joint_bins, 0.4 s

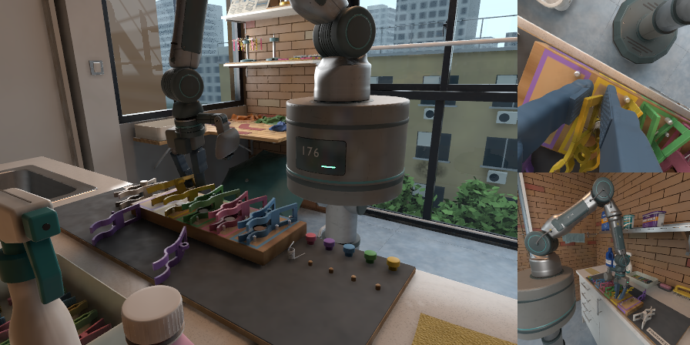R joints 28 47 121 -12 18 -27, 396 -212 70, -11 -1 -99, -19 98 1, 15. Torso joints 411. Base. Camera 967 414 347, -76 -58 -28, -60 80 -3

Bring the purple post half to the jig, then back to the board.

127 114 122 139 147 118 42 128 128 128 128
